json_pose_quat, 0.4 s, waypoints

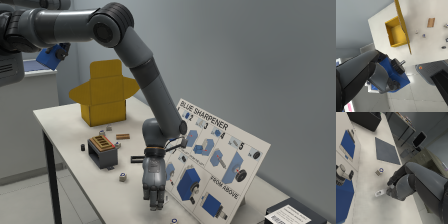R 148 -636 45, 0 1 -100, -88 -47 -1, 9, tips 16 32 123, 24 56 125, 6 58 124, -13 41 57. L 430 80 354, -62 19 -76, -78 -4 63, 51, tips 17 -15 124, 27 -82 125, 6 -83 125, -16 -83 121. Base. Camera -532 -1047 661, 81 46 -37, 50 -86 3
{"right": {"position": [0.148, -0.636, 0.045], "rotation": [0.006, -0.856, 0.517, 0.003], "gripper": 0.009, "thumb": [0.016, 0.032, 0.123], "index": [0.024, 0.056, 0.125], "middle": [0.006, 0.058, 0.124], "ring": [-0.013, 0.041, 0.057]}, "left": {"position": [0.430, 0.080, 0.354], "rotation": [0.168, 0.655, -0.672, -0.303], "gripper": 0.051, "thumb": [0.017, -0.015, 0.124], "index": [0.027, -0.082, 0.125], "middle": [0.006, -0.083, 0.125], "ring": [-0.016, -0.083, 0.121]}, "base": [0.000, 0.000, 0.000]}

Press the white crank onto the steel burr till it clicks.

{"right": {"position": [0.176, -0.574, 0.095], "rotation": [0.067, -0.804, 0.590, 0.020], "gripper": 0.000, "thumb": [0.020, 0.060, 0.112], "index": [0.023, 0.039, 0.118], "middle": [0.006, 0.047, 0.119], "ring": [-0.013, 0.043, 0.056]}, "left": {"position": [0.429, 0.079, 0.356], "rotation": [0.158, 0.656, -0.670, -0.309], "gripper": 0.036, "thumb": [0.024, -0.069, 0.100], "index": [0.025, -0.048, 0.116], "middle": [0.005, -0.062, 0.119], "ring": [-0.020, -0.075, 0.120]}}
